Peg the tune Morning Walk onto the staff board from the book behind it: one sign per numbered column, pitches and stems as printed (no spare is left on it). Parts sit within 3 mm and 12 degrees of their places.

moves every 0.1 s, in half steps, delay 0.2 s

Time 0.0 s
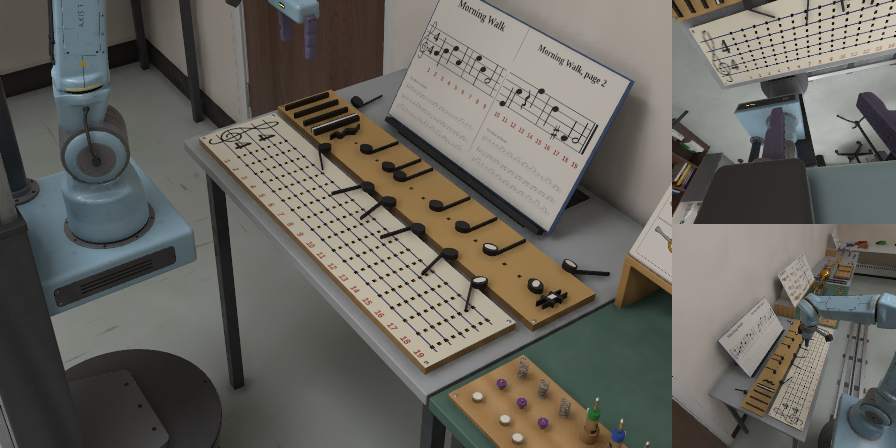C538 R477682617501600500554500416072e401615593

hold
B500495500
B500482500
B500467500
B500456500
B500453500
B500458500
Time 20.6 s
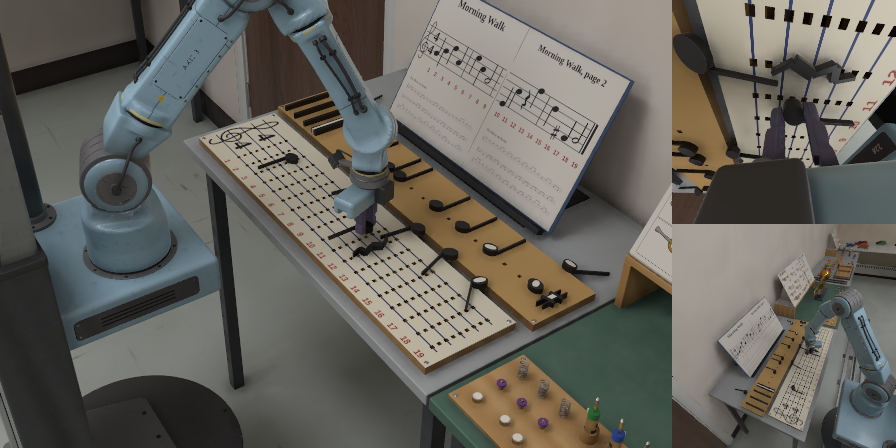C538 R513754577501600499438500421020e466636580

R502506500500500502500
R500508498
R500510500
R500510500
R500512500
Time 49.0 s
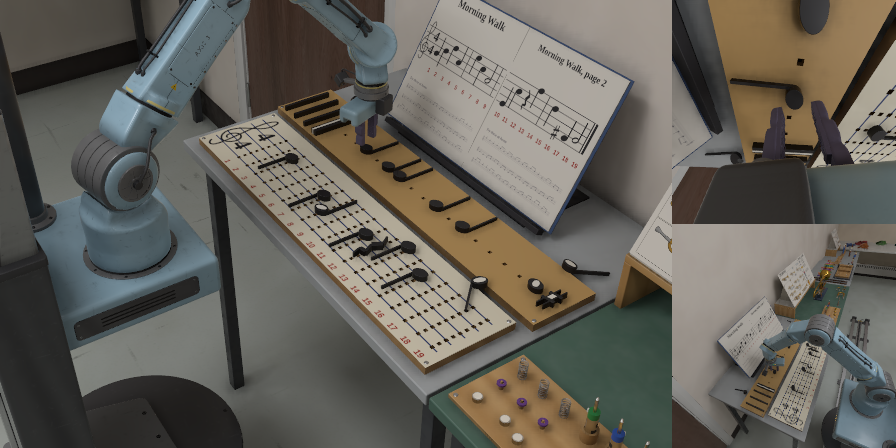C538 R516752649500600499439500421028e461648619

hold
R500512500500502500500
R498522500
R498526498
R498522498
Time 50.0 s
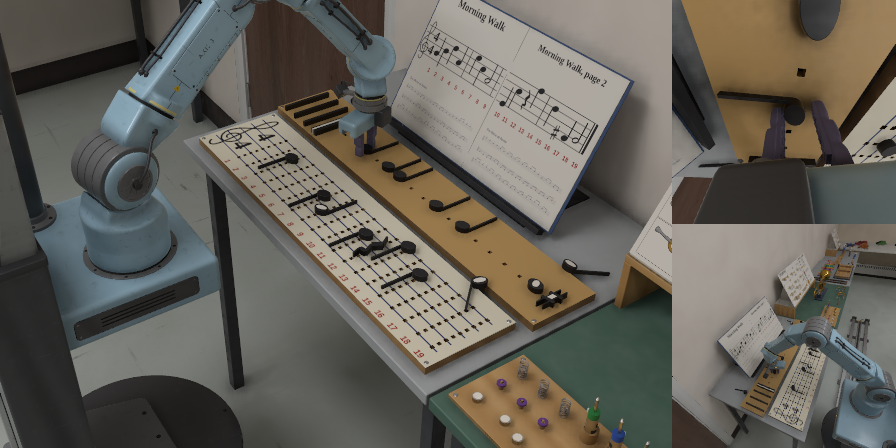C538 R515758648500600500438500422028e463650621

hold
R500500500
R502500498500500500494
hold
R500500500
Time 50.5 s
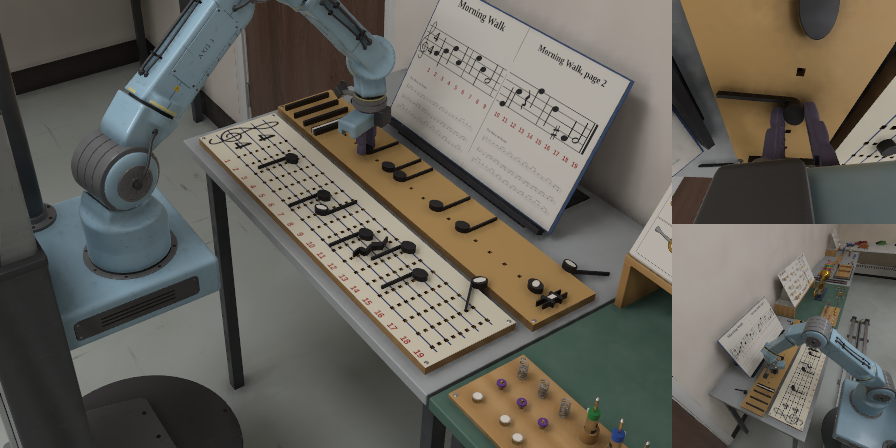C538 R515758648500600500438500422020e463650621

R500496500
R500478500
R498460500
R486458499
R470466501
R446476500e467466487
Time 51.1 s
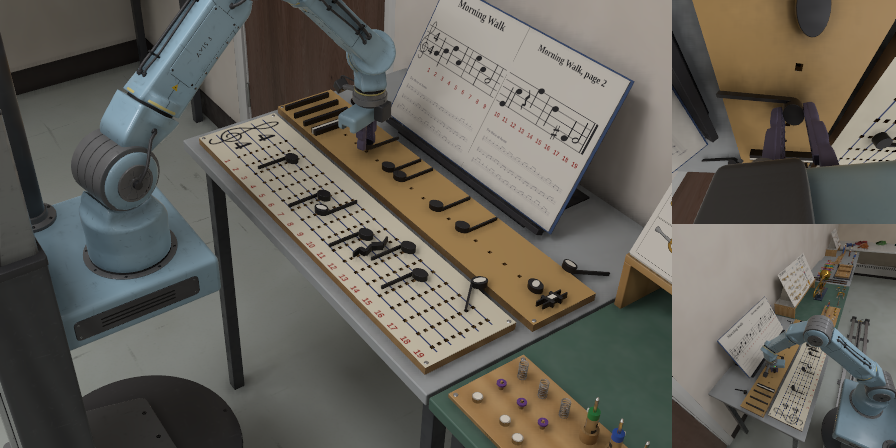C538 R514751648501600500438500422020e460646619

R426484501
R408490500
R396492501
R390494499
R390498499
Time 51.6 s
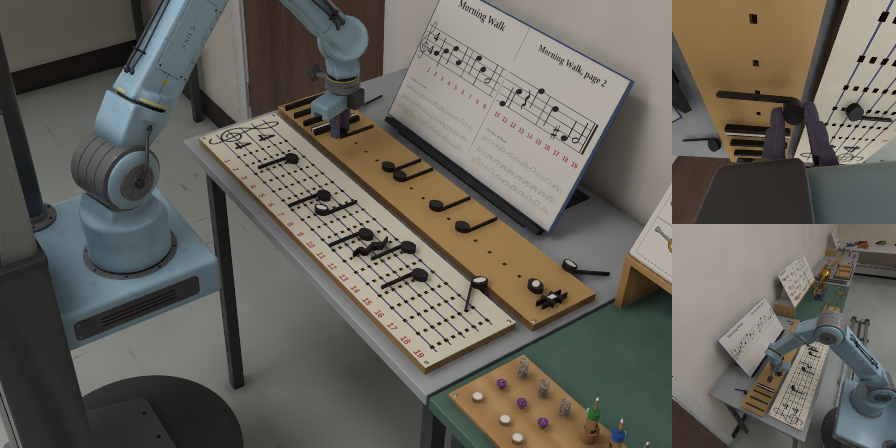C538 R493747648501600500438500421020e447636616

R390508499
R394516499
R406522500
R422522499
R444522500
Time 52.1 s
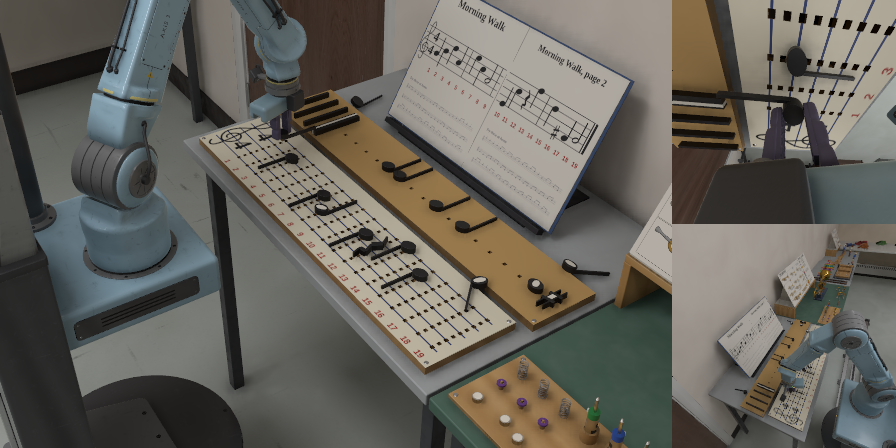C538 R467749648501600500438500422020e432631617

R464520500
R484514499
R496506500
hold
hold
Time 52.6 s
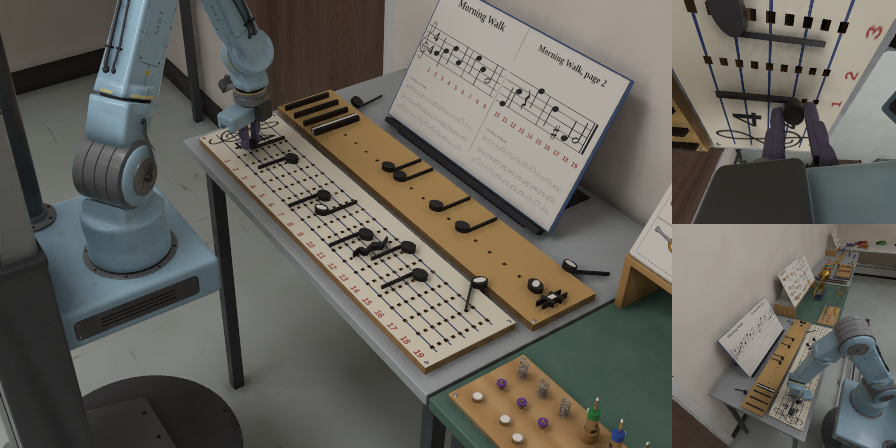C538 R456754648500600500438500422020e429631619

hold
R498502502
R498504502
R498508502
R500510500
R500510500
R500510500
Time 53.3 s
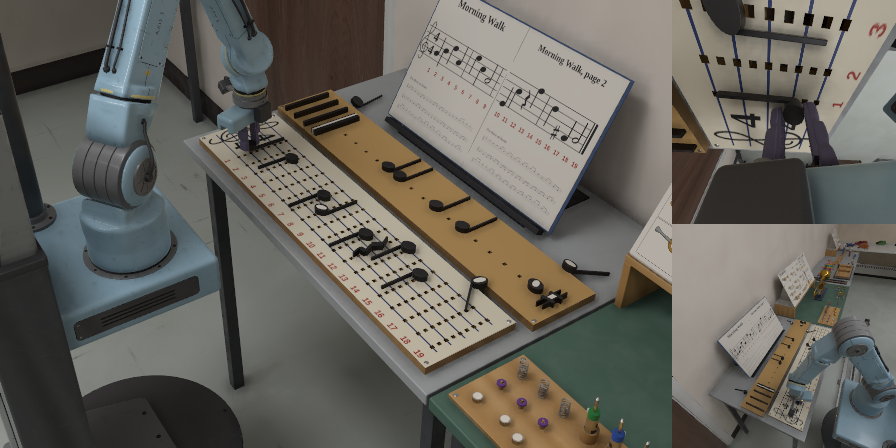C538 R455755648500600500438500421020e430632620

R500510500
R500510500
R500506500
hold
hold
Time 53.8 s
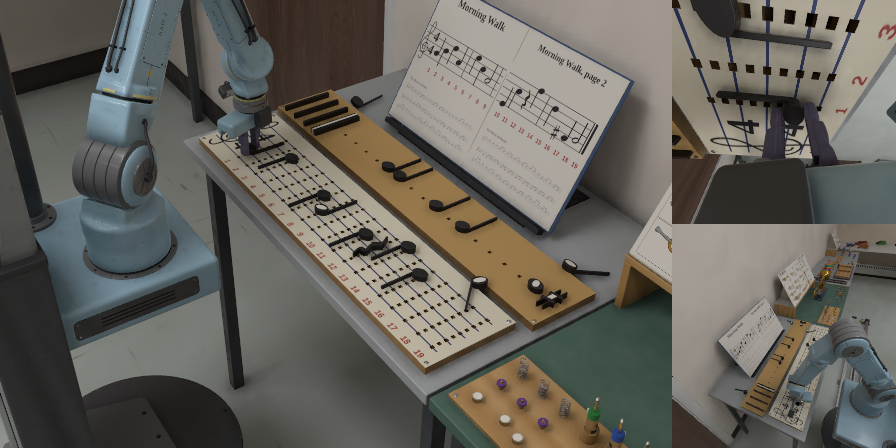C538 R455758648500600500438500421020e431634622

R500500500500500498510
R500500500500500498505
hold
hold
R500490500
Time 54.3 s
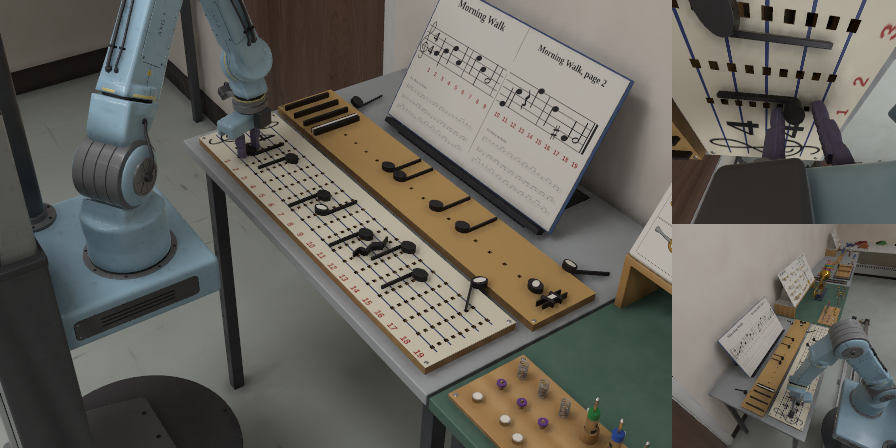C538 R455758648501600500438501422025e431633622

R500468502
R506458508500494500500
R513462519500484500500
R527472533500470502489
R540480552500454502500
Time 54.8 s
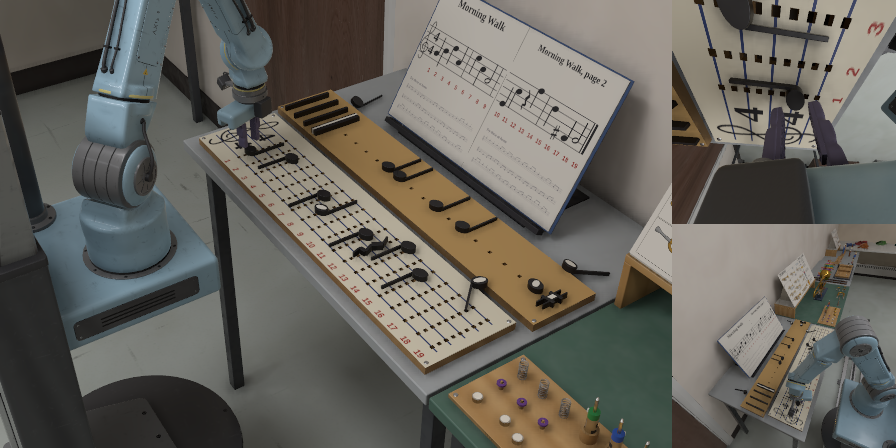C538 R457751650501600500442501418025e428630618

R551490568500438500500
R560494583500426500500
R566496589500420500500
R568498589500418500500
R562504583500422500500
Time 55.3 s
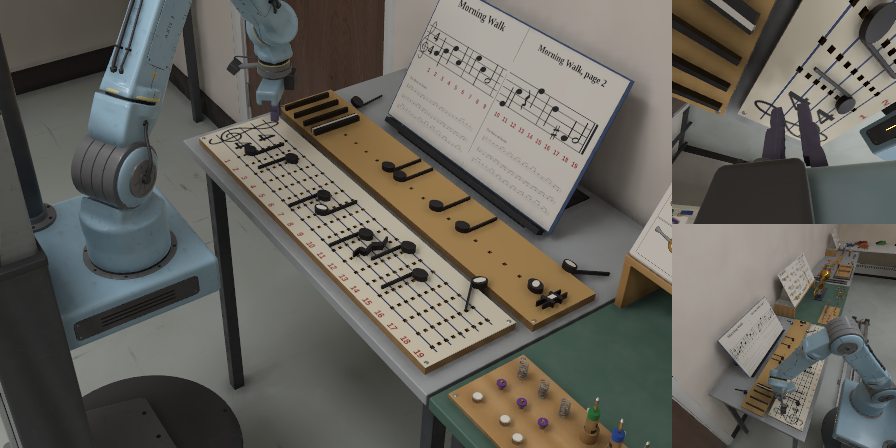C538 R473747671501600500506500400014e439637623

R553514572500434500500
R542522556502450500500
R528526537502466500500
R515520519500482500500
R504510508500492500500
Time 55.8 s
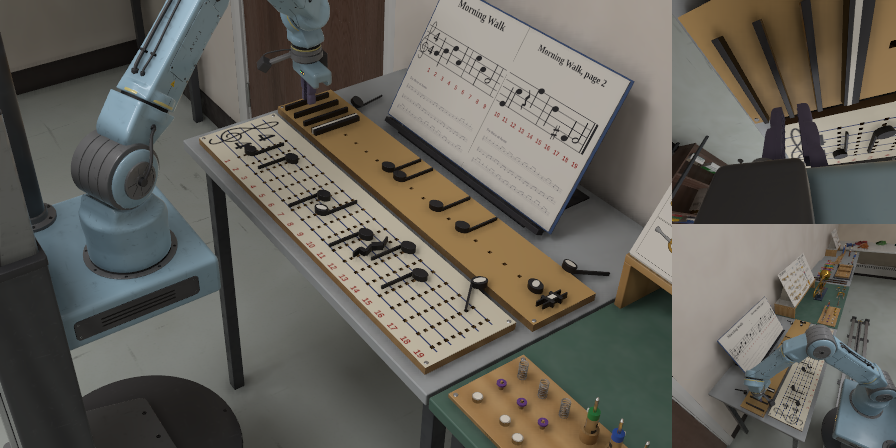C538 R484751686500600500551499414014e451650631

hold
hold
hold
R500510500
R500520502
R500526500
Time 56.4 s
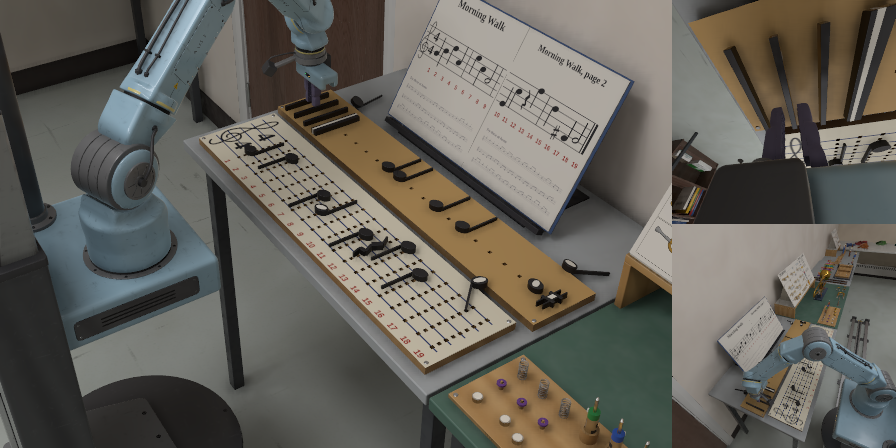C538 R485752687500600500554499416014e452652632

R500524498
R502516496
R502506498500502500486
hold
R500500500
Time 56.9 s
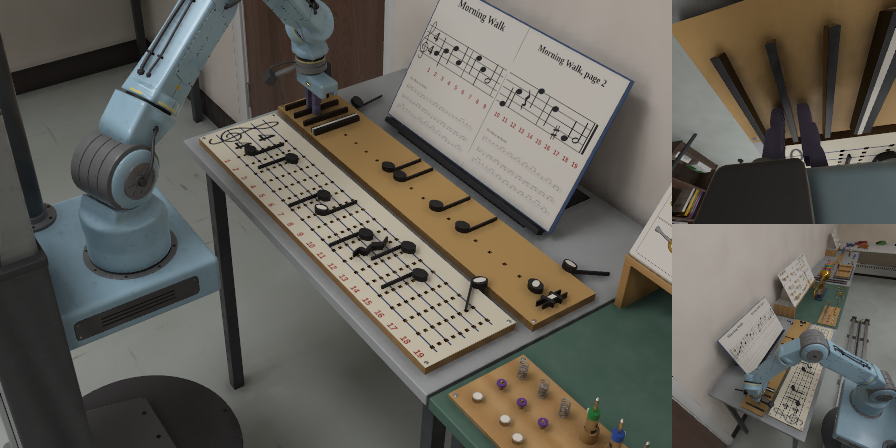C538 R485757687500600500554499416013e454654633

hold
R500496500
R500478500
R500460498
R497458484
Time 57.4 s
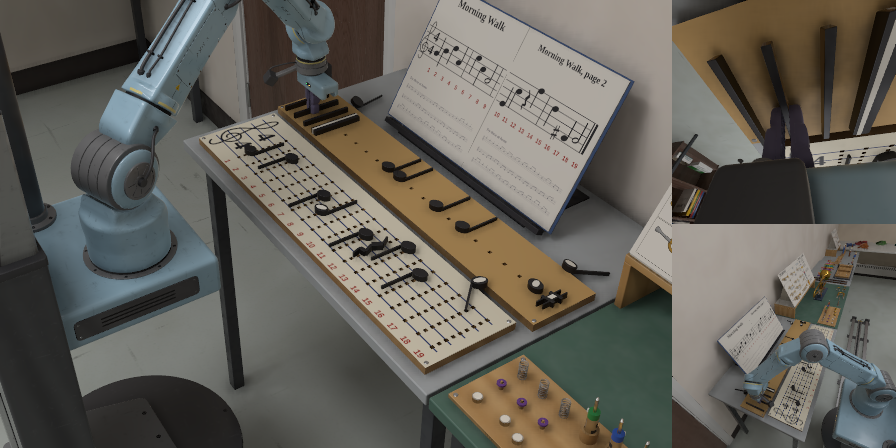C538 R485757686500600499554499416006e453653632

R496466466
R493474440
R492482416
R489488393
R487492381
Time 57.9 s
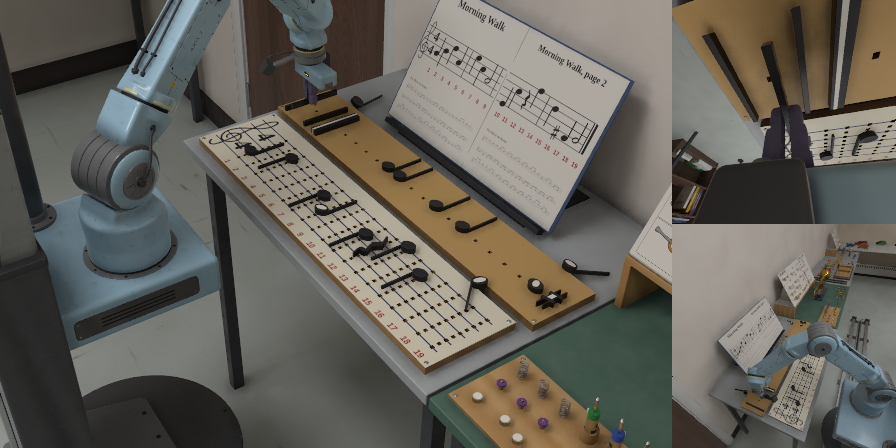C538 R484748677501600500554499416006e450643623

R486496373
R486498373
R484508373
R485518377500500500500
R487522393
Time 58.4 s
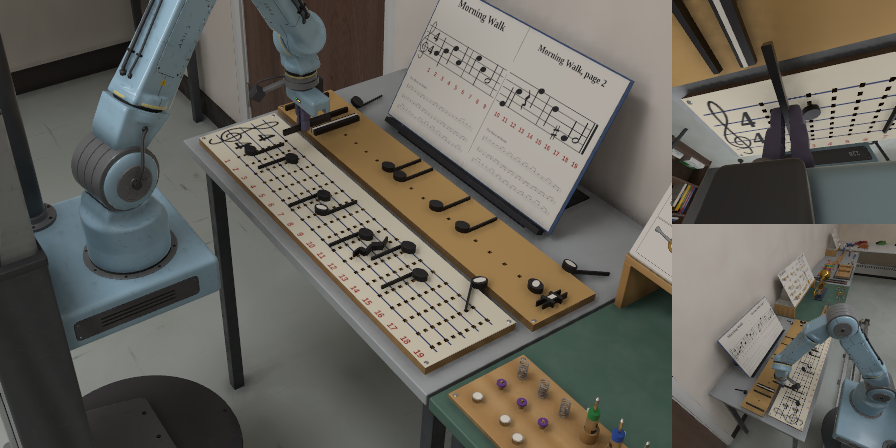C538 R480747640501600500554500416006e447631604

R488520407
R493522436
R496522460
R499514482
hold
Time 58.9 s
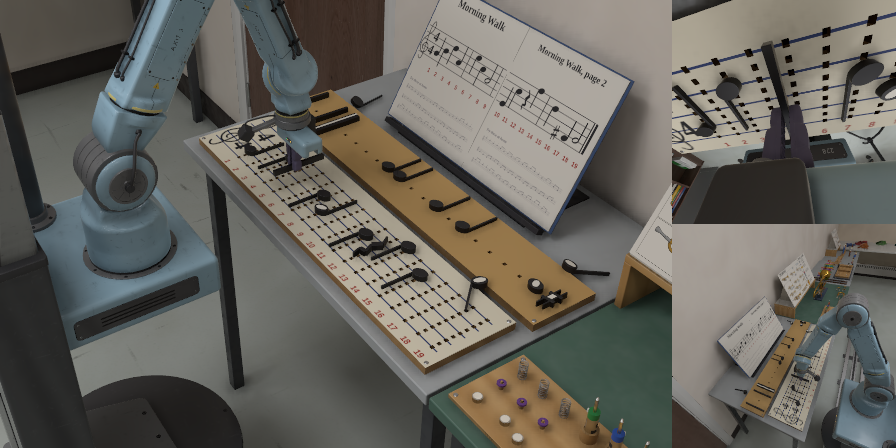C538 R477753620501600500554500416006e450629596

hold
hold
R500502500
R500504500500498500500
R500506500
R500510500
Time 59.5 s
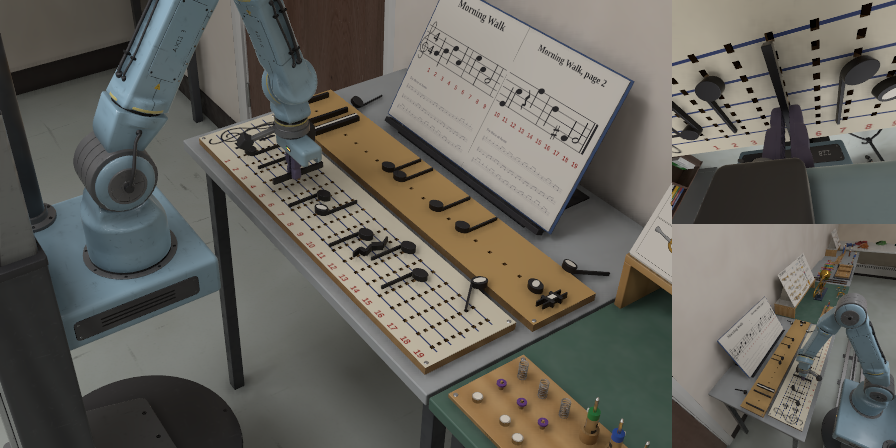C538 R477754618501600500554499416006e451629596

R500512500
R500512500500500498500
R500510500
R500510500
R500508500
